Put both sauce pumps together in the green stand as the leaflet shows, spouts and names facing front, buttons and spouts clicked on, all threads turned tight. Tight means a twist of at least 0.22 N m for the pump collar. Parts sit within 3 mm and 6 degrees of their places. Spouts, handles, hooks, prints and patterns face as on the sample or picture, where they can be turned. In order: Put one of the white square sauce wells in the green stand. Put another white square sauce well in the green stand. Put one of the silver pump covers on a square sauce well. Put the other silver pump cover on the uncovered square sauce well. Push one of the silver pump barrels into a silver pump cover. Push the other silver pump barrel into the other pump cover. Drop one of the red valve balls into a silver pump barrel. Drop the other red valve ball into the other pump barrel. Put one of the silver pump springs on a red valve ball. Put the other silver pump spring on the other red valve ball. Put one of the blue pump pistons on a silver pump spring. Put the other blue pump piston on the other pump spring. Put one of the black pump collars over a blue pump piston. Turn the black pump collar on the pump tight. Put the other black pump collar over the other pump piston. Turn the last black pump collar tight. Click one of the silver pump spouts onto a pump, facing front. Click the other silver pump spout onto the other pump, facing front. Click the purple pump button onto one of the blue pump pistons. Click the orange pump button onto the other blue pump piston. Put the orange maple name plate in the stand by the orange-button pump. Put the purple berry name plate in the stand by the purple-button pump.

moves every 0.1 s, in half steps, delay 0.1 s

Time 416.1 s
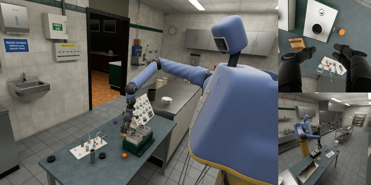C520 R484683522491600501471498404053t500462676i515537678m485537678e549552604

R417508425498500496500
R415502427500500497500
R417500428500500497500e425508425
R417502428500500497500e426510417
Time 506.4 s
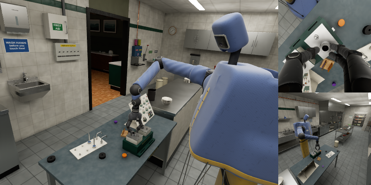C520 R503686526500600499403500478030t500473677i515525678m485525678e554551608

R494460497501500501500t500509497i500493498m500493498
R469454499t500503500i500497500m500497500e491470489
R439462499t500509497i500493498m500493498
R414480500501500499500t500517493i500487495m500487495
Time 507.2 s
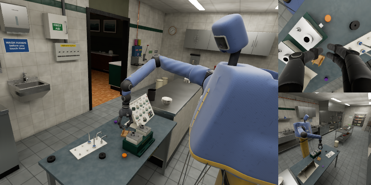C520 R481679528501600500402501478015t500481675i515518677m485518677e544546600

R398512502e447514455
R395510503
R395512503
R395512503
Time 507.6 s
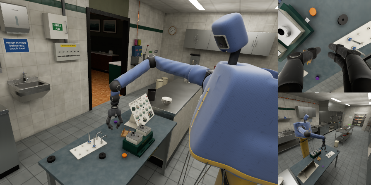C520 R458682529501600499403501478022t500477676i515521678m485521678e532547591

R397512501e445516442
R398512502
R395510503
R395514503
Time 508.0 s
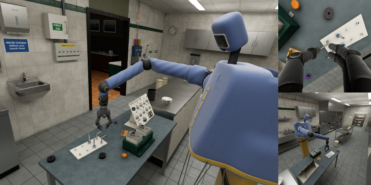C520 R436685530501600499403501478022t500477676i515521678m485521678e521551578

R397514501e440530417
R404516502e442530412
R415518502
R448524501
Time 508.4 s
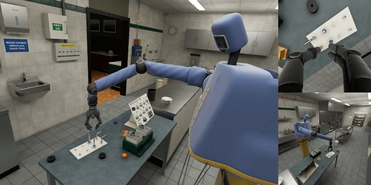C520 R414689531501600499403501478022t500477676i515521678m485521678e509556562

R480530498
R497518500
hold
hold
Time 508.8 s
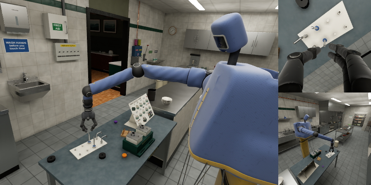C520 R407694531501600499403500478022t500477676i515521678m485521678e505562554

hold
hold
R503498497
R503508497
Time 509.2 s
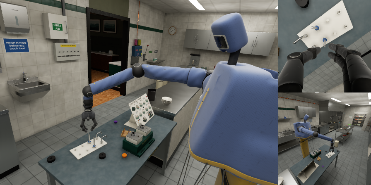C520 R407694531500600500403500478022t500477676i515521678m485521678e505562554

R504526498
R504546498
R501556499
R500552497
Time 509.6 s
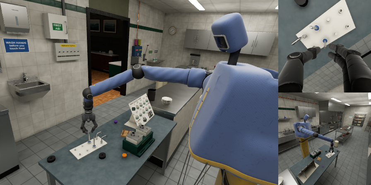C520 R407700531500600500402500478022t500477676i515521678m485521678e504566553

R500536497
R503518497
hold
hold
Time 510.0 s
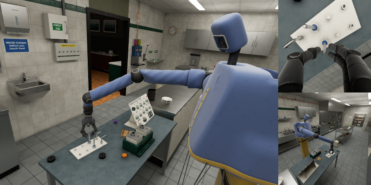C520 R407709531500600500403500478022t500477676i515521678m485521678e504572550

R501496499
hold
Rt500504500i500495500m500495500
hold
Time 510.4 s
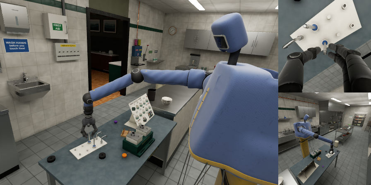C520 R407709531500600500402500478022t500477676i515521678m485521678e504573551

Rt500504500i500495500m500495500
Rt500504500i500495500m500495500
Rt500504500i500495500m500495500
Rt500504500i500495500m500495500
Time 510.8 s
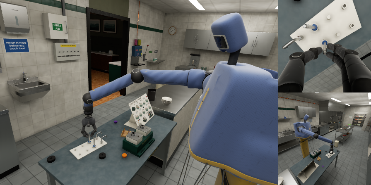C520 R407709531500600500403500478010t500483676i515515678m485515678e504573551

Rt500504500i500495500m500495500
Rt500504500i500495500m500495500
Rt500502499i500498499m500498499
Rt500509496i500492496m500494497
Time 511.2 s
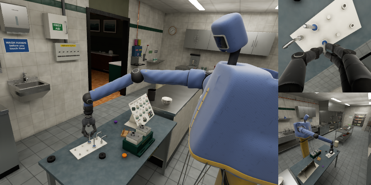C520 R407709531500600500403500478002t500486677i515511679m485509678e504573551

Rt500515492i500487493m500489494
Rt500517492i500485493m500489494
Ri500484493m500492496
Rm500494498
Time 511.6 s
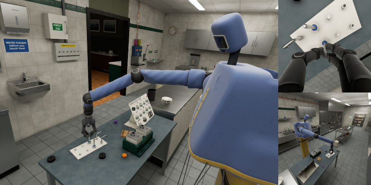C520 R407709531500600500403500478000t500489675i515511678m485502674e504573551

hold
hold
R503482497e494492489
R503464497
R506442500
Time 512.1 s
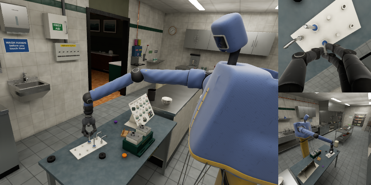C520 R407707531500600500403500478000t500489675i515511678m485501674e504571551

R516430501
R539418508i500482492
R566418514e538438569
R586426518
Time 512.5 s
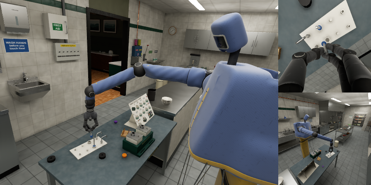C520 R412693533499600500402499478000t500490675i515511678m485501674e507561559

R597438520
R604448521
R604448521e563460573
R603450520
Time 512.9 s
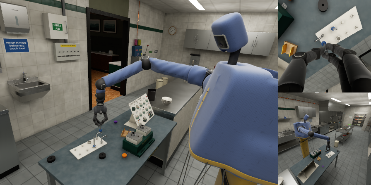C520 R432680537499600500403499478000t500490675i515511678m485501674e521549578

R606454520
R609458523
R610464524e576480565
R612472522e574482558
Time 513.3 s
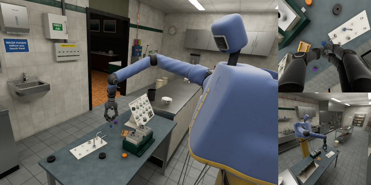C520 R454671542499600500403499478000t500490675i515511678m485501674e537542594

R613478524e578486557
R616486524e582498555
R615488525e586498554
R613496524e585506549
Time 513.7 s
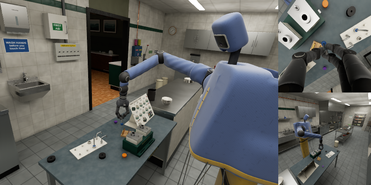C520 R478667548499600500403499478000t500490675i515511678m485501674e555538607

R613502524e587508546
R613506524e592512545
R613508524e594516542
R609508523t500513494e591516536
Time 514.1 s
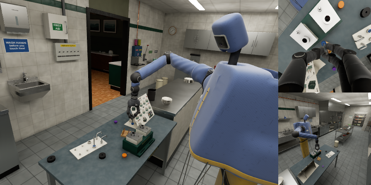C520 R501668554499600500403499478000t500490675i515511678m485501674e574539617

R600510520
R577506513
R551504509
R524500503
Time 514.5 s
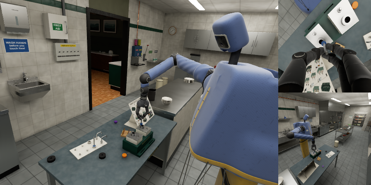C520 R520670558499600500403499478000t500489675i515511678m485501674e592542624

hold
hold
hold
hold
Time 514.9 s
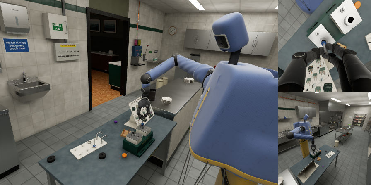C520 R521670558500600500403500478000t500489675i515511678m485501674e595542625

R506500497503500503500
R505502494507500504500
R501504490513498498500
R492502485518498492500
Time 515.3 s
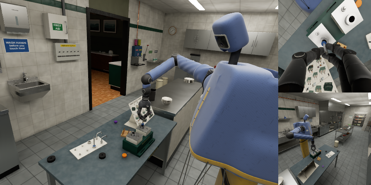C520 R522671558498600503403499478000t500489675i515511678m485501674e594543625

R489502485517500491500i500481491
R494502489510502492500
R501502496e484496494
R506502497
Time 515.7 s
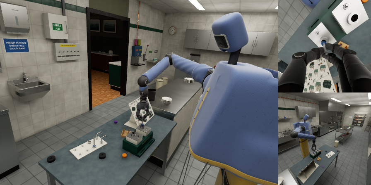C520 R521673556505599512403507478000t500489675i515511678m485501674e580541620

R503500497
R500500494
R497498492
R497500492
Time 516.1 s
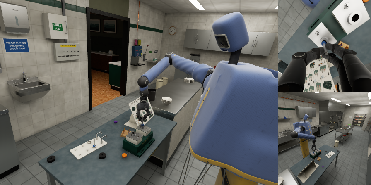C520 R521673556504599512403507478000t500489675i515511678m485501674e579540619

R498500493
R501500496
R506500500493498505500
R509500505489498509500
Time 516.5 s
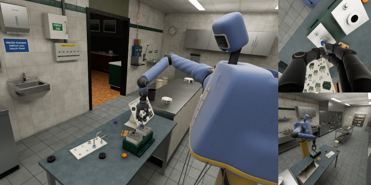C520 R520674555504599511403507478000t500490675i515511678m485501674e578541619

R513500512485500511500
R512502514484502512500
R511504515484502512500
R511504512485500511500
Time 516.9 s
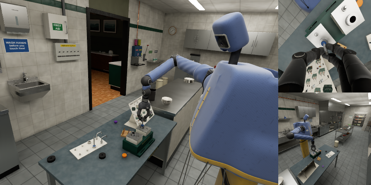C520 R522674558497600501403497478000t500490675i515511678m485501674e593544625

R507504507490500508500
hold
R500500497499500501500
hold
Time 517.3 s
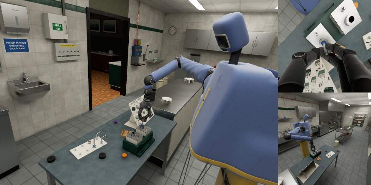C520 R523675559492600495403491478000t500490675i515511678m485501674e605547627

Rt500512495i500480491
R504500498
R503512497
R503524497
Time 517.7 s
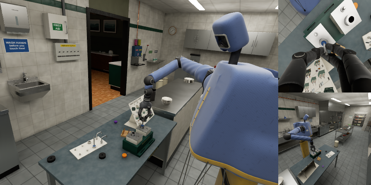C520 R523675559492600494403491478000t500489675i515511678m485501674e606547628

R501534499
R501538499e493516499
R503538497e493514499
R503534497e493514499
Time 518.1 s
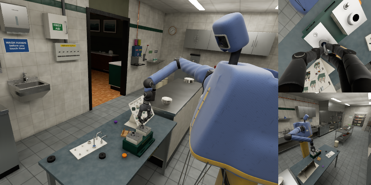C520 R523682559492600494403491478000t500489675i515511678m485501674e604550627

R503528497
R501520499
hold
hold
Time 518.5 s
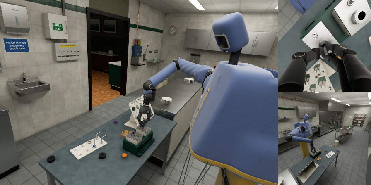C520 R523687559492600494403491478000t500489675i515511678m485501674e602552627

R503502497
hold
Rt500509496i500485493m500496498
Rt500503499i500495498m500499499
R501498499t500499500i500501500m500501500
Rt500498500i500502500m500502500
R501496496t500497500i500503500m500503500
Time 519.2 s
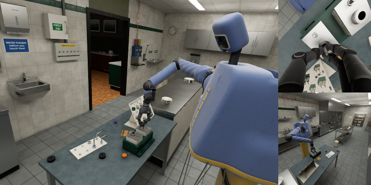C520 R523687559492600494403491478000t500488675i515513678m485502675e602552627

R501496496t500496500i500503500m500505500
Rt500489501i500508500m500515502
Rt500492501m500515503
Ri500505500m500512503
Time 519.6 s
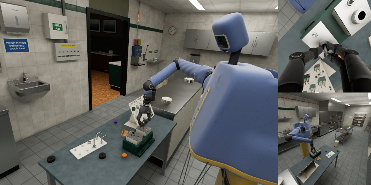C520 R523687559492600495403491478013t500480676i515518678m485512676e602552627

Rm500507502
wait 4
R501496496
hold
hold
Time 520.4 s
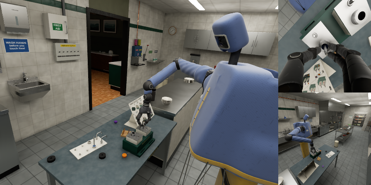C520 R523687559492600495403491478021t500478676i515521678m485521678e602552627

hold
R501478496501500499500
R501454496
R501424496504500498500
R497410494506500500500e507456498
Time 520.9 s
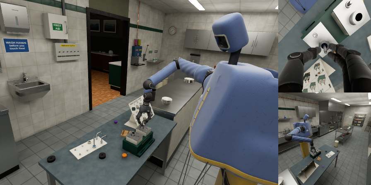C520 R523683559493600495403492478021t500478676i515521678m485521678e602550627

R471416485504500498500
R443436473504500498500
R417474463503500497500
R403506458503500497500
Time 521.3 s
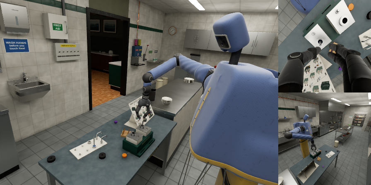C520 R517667557493600498403492477021t500477676i515521678m485521678e597542625

R400522458e387500461
R401522457501500499500e394502459
R403520458e398508454
R404520457500500500500e405514453
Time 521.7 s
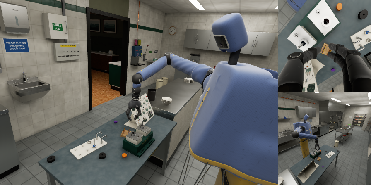C520 R496670549495600499403495478021t500477676i515521678m485521678e572540617

R404522457500500500500e408518450
R401522457e411520447
R401522457500500500500e412518442
R401524457
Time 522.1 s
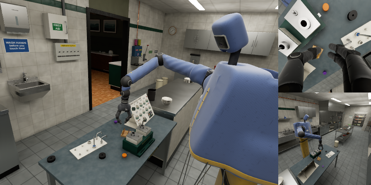C520 R475675540497600499403497478021t500477676i515521678m485521678e551543605

R401522457
R403522458501500501500
R403522458e420524425
R403522458501500499500e422522422
